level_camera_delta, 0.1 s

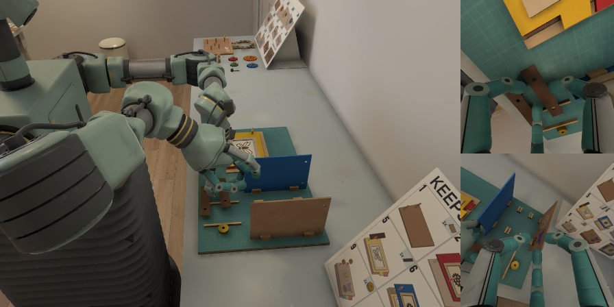R 22 445 498, 71 70 5, 7 0 -100, 27, tips 0 -21 146, 19 11 147, -18 10 146. L -41 606 630, 1 100 -7, 99 0 14, 41, tips 0 28 133, 25 -14 133, -24 -14 132. Base. Camera 626, -1 62 79, 100 2 0

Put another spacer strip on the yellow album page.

R500499500500500500501i500500500m500500500 L500507499500500500501t500500500i500500500m500500500 B500500500
